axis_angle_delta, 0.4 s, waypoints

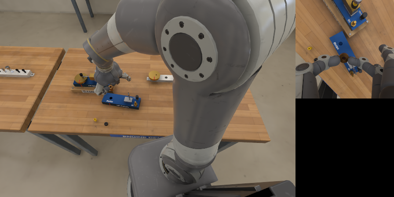R 472 191 146, 21 6 -98, 54 -84 7, 17, tips 0 -23 159, 30 95 176, 0 18 161, -30 95 176. Base. Camera 6 138 720, 51 -15 -85, -28 -96 0

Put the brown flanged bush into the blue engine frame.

position: -0.6 0.9 -0.3; rotation: 0.23 0.64 0.73 0.7; gripper: 0.3; thumb: 0.0 1.1 -0.6; index: 0.0 -0.1 0.0; middle: 0.0 -1.6 -0.9; ring: 0.0 0.0 0.0
